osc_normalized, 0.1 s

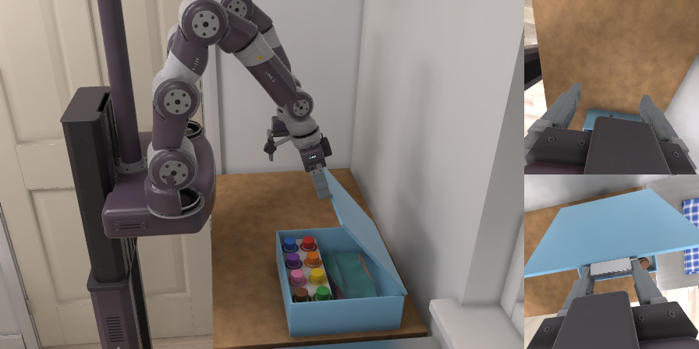R 403 -158 340, 29 0 -96, 0 -100 0, 60. L 374 210 235, 1 0 -100, 100 0 1, 93. Base. Camera 168 -1273 1009, 7 87 -49, 100 -9 -1

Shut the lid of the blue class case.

[-0.036, 0.001, -0.032, 0.000, 0.022, -0.004, -0.20, 0.000, 0.000, 0.000, 0.000, 0.000, 0.000, -0.97, 0.000, 0.000, 0.000]
